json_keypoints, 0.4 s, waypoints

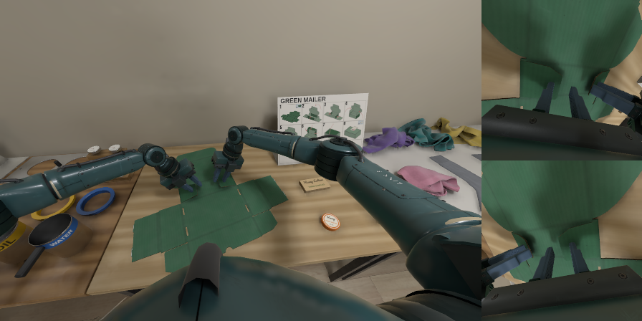R 547 -6 35, -9 40 -91, 18 -89 -41, 31. L 524 94 37, 8 -42 -91, 19 -88 42, 31. Base. Head -10 43. Camera 111 -14 535, 72 -13 -68, -18 -98 0
{"right": {"points": [557.3, -54.1, 144.6, 542.2, 16.9, 45.7, 551.5, -28.3, 24.8]}, "left": {"points": [513.9, 143.5, 146.1, 528.6, 71.2, 48.2, 518.8, 116.0, 26.7]}, "base": [0.0, 0.0, 0.000], "head": [-0.176, 0.750]}

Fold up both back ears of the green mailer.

{"right": {"points": [557.3, -55.8, 146.0, 542.4, 15.2, 47.1, 551.6, -29.8, 26.3]}, "left": {"points": [513.6, 144.4, 146.7, 528.4, 72.1, 48.7, 518.7, 116.7, 27.3]}, "head": [-0.173, 0.749]}
